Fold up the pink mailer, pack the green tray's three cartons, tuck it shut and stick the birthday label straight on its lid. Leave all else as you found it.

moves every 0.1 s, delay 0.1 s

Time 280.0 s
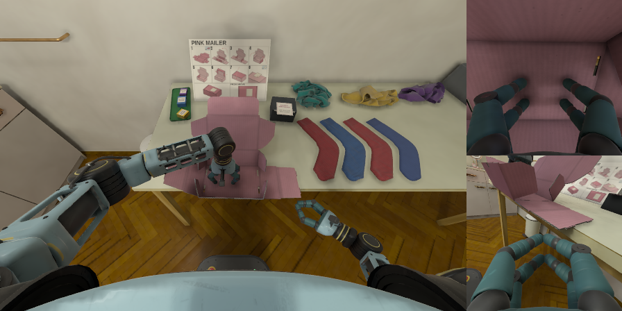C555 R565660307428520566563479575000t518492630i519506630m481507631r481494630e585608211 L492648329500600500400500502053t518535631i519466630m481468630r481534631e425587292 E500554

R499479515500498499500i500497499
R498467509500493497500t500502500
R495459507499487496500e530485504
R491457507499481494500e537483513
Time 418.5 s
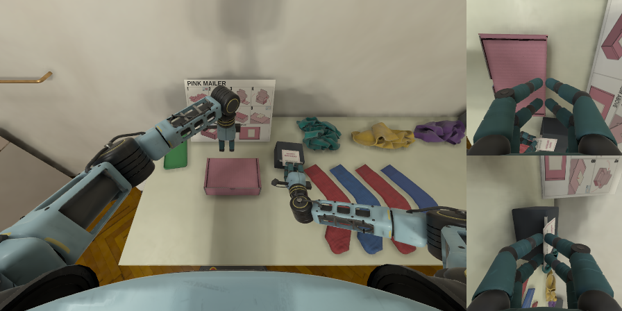C555 R563651344512534593504406534000t519493632i519508632m481508632r481493632e611587264 L495631354500600500499500600002t518509631i519490631m481490631r481509631e441577299 E500554

Rt500504497i500488494m500489494r500509495
Ri500489495m500490495
Ri500491496
hold
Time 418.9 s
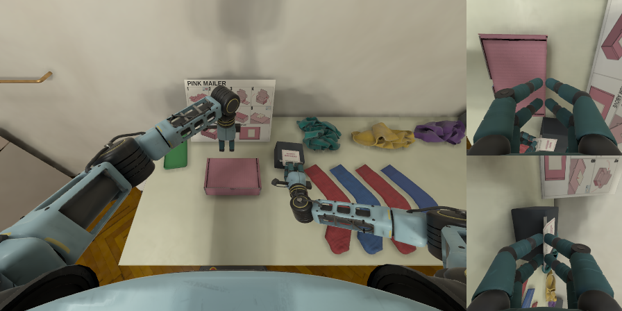C555 R563651344512534593504406534000t519493630i519506631m481506631r481493631e611587263 L495631354500600500499500600002t518509631i519490631m481490631r481509631e441577299 E500554

hold
hold
R499491499497500501500
R499482498494500501500e509486502
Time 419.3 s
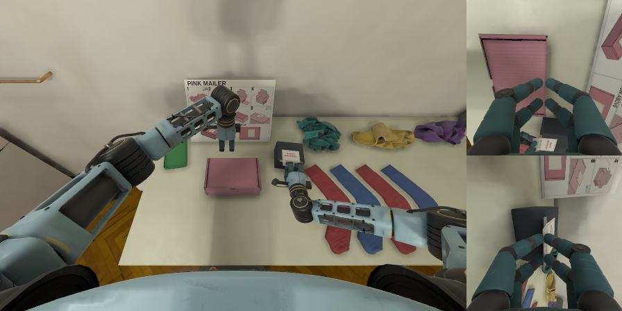C555 R563651344512534593504406534000t519493630i519506631m481506631r481494631e611587263 L495631354500600500499500600002t518509631i519490631m481490631r481509631e441577299 E500554

R499472495491500501500e514479500
R497466490490500501500e515476499
R492464488490500501500 L498499499
R483468488490499501500
